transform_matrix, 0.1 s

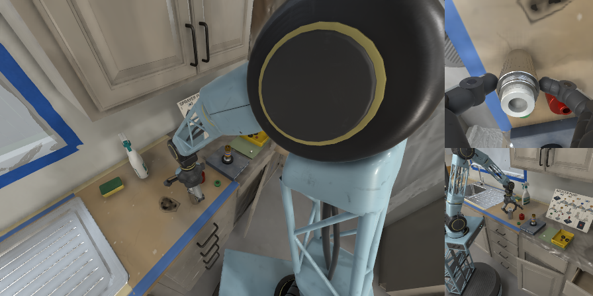R 381 409 995, -1 0 -100, 75 66 0, 54, tips 0 -40 164, 30 125 157, 0 37 165, -30 124 157. Base. Head 10 44. Camera 21 217 1640, 71 12 -70, 17 -99 0
matrix: -0.663 0.748 -0.006 0.381 0.748 0.663 0.002 0.409 0.006 -0.003 -1.000 0.995; gripper: 0.054; thumb: 0.000 -0.040 0.164; index: 0.030 0.125 0.157; middle: 0.000 0.037 0.165; ring: -0.030 0.124 0.157
base: 0.000 0.000 0.000
head: 0.167 0.771

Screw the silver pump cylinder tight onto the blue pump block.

matrix: -0.663 0.749 0.000 0.381 0.749 0.663 0.001 0.409 0.000 0.001 -1.000 0.991; gripper: 0.049; thumb: 0.000 -0.038 0.161; index: 0.030 0.124 0.157; middle: 0.000 0.033 0.160
